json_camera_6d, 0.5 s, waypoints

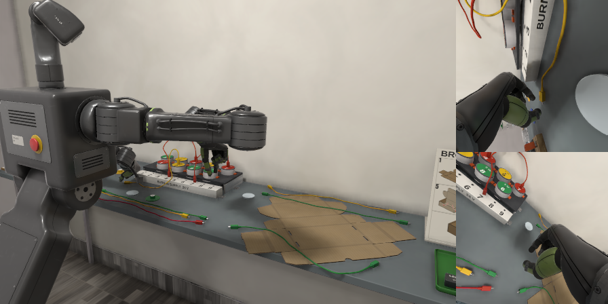R -53 66 1171, 6 97 22, 51 -22 83, 9, tips 15 30 124, 15 64 125, 7 43 74, -10 40 66, -21 39 60. L -466 117 1510, -63 56 54, -49 25 -83, 10, tips 16 -29 124, 15 -64 125, 7 -44 74, -10 -40 66, -21 -39 60. Base. Camera 1339, 0 -97 -26
{"right": {"position": [-0.053, 0.066, 1.171], "rotation": [-0.858, -0.058, 0.510, 0.509, -0.221, 0.832], "gripper": 0.009, "thumb": [0.015, 0.030, 0.124], "index": [0.015, 0.064, 0.125], "middle": [0.007, 0.043, 0.074], "ring": [-0.010, 0.040, 0.066], "little": [-0.021, 0.039, 0.060]}, "left": {"position": [-0.466, 0.117, 1.510], "rotation": [0.596, 0.794, -0.118, -0.495, 0.248, -0.833], "gripper": 0.010, "thumb": [0.016, -0.029, 0.124], "index": [0.015, -0.064, 0.125], "middle": [0.007, -0.044, 0.074], "ring": [-0.010, -0.040, 0.066], "little": [-0.021, -0.039, 0.060]}, "base": [0.000, 0.000, 0.000]}

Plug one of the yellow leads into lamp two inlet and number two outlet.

{"right": {"position": [-0.053, 0.065, 1.171], "rotation": [-0.859, -0.058, 0.509, 0.508, -0.223, 0.832], "gripper": 0.009, "thumb": [0.015, 0.030, 0.124], "index": [0.015, 0.064, 0.125], "middle": [0.007, 0.043, 0.074], "ring": [-0.010, 0.040, 0.065], "little": [-0.021, 0.039, 0.060]}, "left": {"position": [-0.405, 0.112, 1.509], "rotation": [0.748, 0.535, -0.393, -0.578, 0.233, -0.782], "gripper": 0.010, "thumb": [0.015, -0.029, 0.124], "index": [0.015, -0.064, 0.125], "middle": [0.006, -0.044, 0.073], "ring": [-0.010, -0.040, 0.065], "little": [-0.021, -0.039, 0.060]}, "base": [0.000, 0.000, 0.000]}
